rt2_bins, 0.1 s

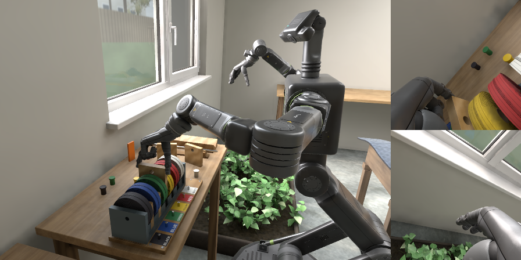R 330 -469 305, 0 0 -100, 91 -42 0, 96, tips 15 -12 123, 21 106 124, 4 106 125, -13 107 122, -28 104 102. L 477 376 159, 7 25 -97, -100 2 -7, 60, tips 15 5 125, 15 -95 126, 7 -45 62, -10 -43 56, -21 -38 54. Base. Camera 147 1033 534, 27 -91 -33, -96 -29 1

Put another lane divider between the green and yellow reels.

0 128 128 128 128 128 128 0 128 128 128 128 128 128 128 128 128 128 128 128 128 128 128 128 128 122 128 128 128 136 128 128 128 128 128 128 128 128 128 128 128 128 128 128 128 128 128 128
